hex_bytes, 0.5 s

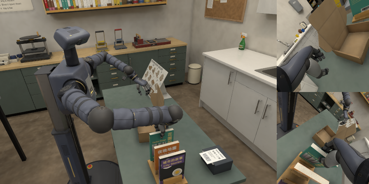R 76 643 722, 0 100 0, -34 0 94, 10, tips 16 33 124, 22 59 125, 4 58 125, -12 57 122, -28 56 109. L 1 686 1249, 15 98 -9, -86 17 48, 36, tips 15 -22 124, 21 -72 125, 4 -72 125, -13 -73 122, -27 -75 109. Base. Camera 1664, -3 47 88, 100 6 0

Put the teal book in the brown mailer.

873AF25528047FA9B6FFF800800800800800800800800800800800800800800800800800800800800800A12800800800800800800800800800800800800800800800800800800
